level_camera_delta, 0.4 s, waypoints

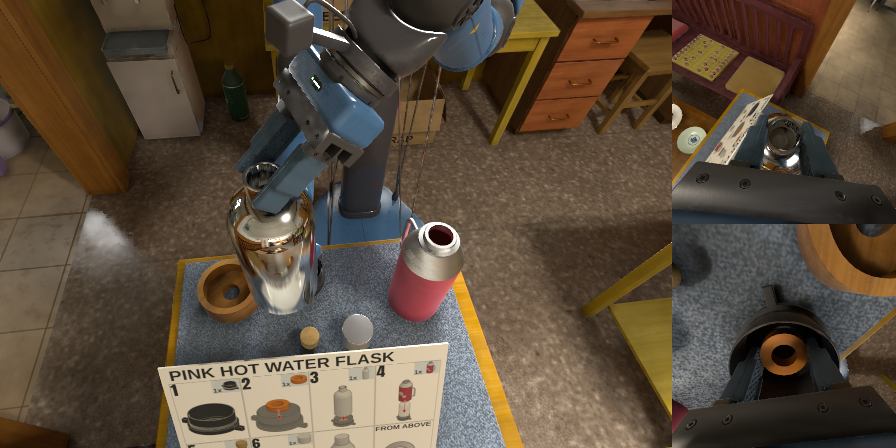R -65 761 404, 0 100 0, -84 0 54, 54. L -65 285 251, -64 70 -31, -43 0 90, 39. Base. Camera 797, 2 82 58, 100 -2 0

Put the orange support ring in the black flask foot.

R500502501500500500515 L500499500500500500495 B500500500
